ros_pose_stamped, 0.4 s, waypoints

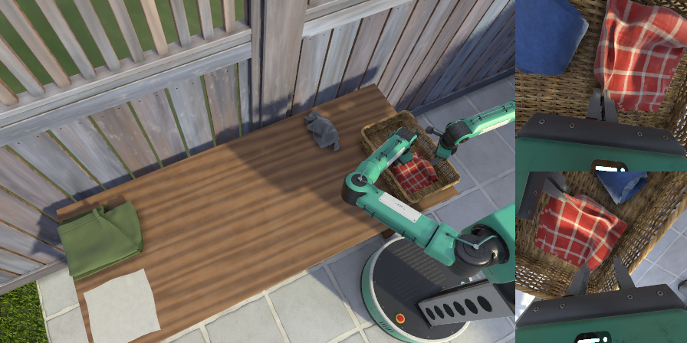R 469 -83 914, -1 0 -100, 63 -77 -1, 43. L 537 40 839, -14 -13 -98, -99 -1 14, 4. Base. Camera 136 956 2326, 39 -19 -90, -43 -90 1
right_pose: {position: {x: 0.4685, y: -0.0825, z: 0.9140}, orientation: {x: -0.942, y: -0.336, z: 0.004, w: 0.002}}
right_gripper: {position: 0.0426}
left_pose: {position: {x: 0.5367, y: 0.0396, z: 0.8393}, orientation: {x: 0.710, y: -0.698, z: -0.003, w: 0.097}}
left_gripper: {position: 0.0038}
base: {forward: 0.0000, left: 0.0000, turn_left: 0.000}

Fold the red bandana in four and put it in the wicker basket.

right_pose: {position: {x: 0.4405, y: -0.0817, z: 0.9023}, orientation: {x: -0.981, y: -0.192, z: 0.005, w: 0.003}}
left_pose: {position: {x: 0.5365, y: 0.0394, z: 0.8394}, orientation: {x: 0.710, y: -0.698, z: -0.004, w: 0.097}}
left_gripper: {position: 0.0000}
base: {forward: 0.0001, left: 0.0002, turn_left: 0.000}
